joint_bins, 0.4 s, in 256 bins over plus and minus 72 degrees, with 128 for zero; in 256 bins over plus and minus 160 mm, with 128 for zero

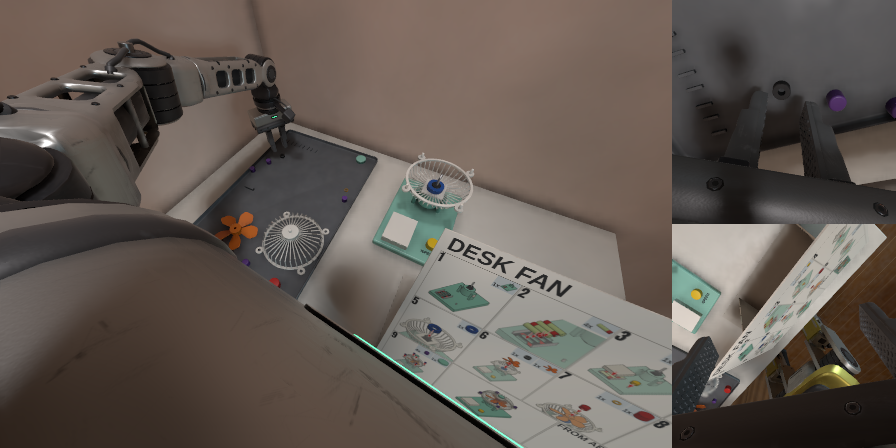R joints 157 56 -121 107 -49 107 -98, 325 -270 456, 0 0 -100, -58 -82 0, 110. L joints 73 53 -91 46 93 -72 -122, 505 503 52, 0 0 -100, -91 41 0, 26. Torso joints 431. Base. Head 32 57. Camera 99 37 510, 46 29 -84, 53 -85 0

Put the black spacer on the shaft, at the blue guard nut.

128 128 128 128 128 128 128 255 122 121 129 117 129 132 123 61 128 128 128 128 128 128
